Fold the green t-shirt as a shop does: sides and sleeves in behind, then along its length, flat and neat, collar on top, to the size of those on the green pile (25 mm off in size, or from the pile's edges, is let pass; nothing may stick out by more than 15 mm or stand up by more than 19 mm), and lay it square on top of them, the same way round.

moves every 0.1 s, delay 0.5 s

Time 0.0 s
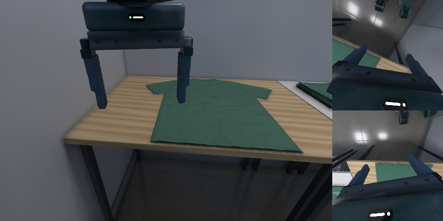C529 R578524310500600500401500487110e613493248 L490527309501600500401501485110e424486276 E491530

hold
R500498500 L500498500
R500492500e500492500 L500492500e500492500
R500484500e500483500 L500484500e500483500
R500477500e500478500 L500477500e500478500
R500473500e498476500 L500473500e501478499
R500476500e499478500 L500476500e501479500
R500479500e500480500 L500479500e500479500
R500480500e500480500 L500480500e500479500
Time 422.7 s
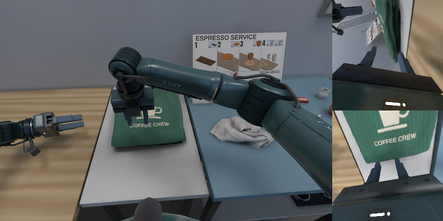C541 R478594344498599514600500509040e550551317 L422606359590517539468587537060e381550279 E495542

R532494492502500500513
R540493492502500500500
R539493492501500500509
R538493492501500500500
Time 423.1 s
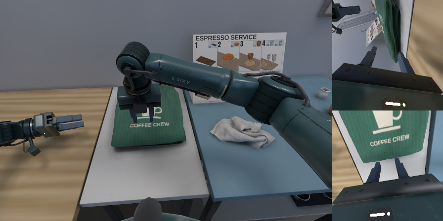C541 R482592344499599514600500509040e553550317 L422606359590517539468587537060e381550279 E495542

R538493491502500500507
R539493491502500500500
R539493492501500500506
R538493492501500500500
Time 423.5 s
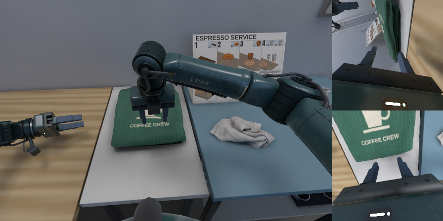C541 R495589341498599517600500510057e569551316 L422606359590517539468587537060e381550279 E495542

R538493492502500500506
R538492491502500500500
R539493491501500500506
R539493492501500500500
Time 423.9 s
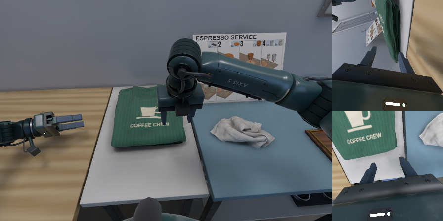C541 R510586337498598519600500510065e582550312 L422606359590517539468587537060e381550279 E495542

R539493492502500500507
R538493492
R536494492501500499500
R522496495
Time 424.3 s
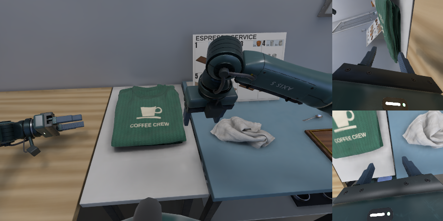C541 R529583333498597523600500510082e602549301 L422606359590517539468587537060e381550279 E495542

hold
R500500500500500500500
hold
hold
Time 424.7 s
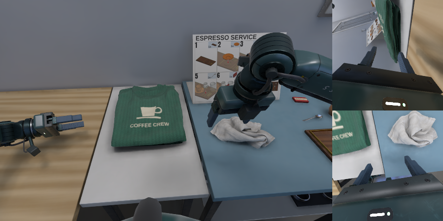C541 R546580329497597525600500510090e616546288 L422606359590517539468587537060e381550279 E495542

L495491498499497501506
L489483495499493502512
L486479493499492502500
L487479493498492502508
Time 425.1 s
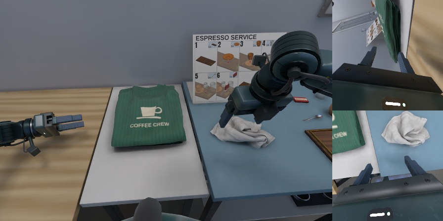C542 R549579328498597526599500510090e617546286 L422606359590517539468587537060e381550279 E495542

L487479494498492502500
L488479493499493502506
L488480493499493502500
L488480494499493502506
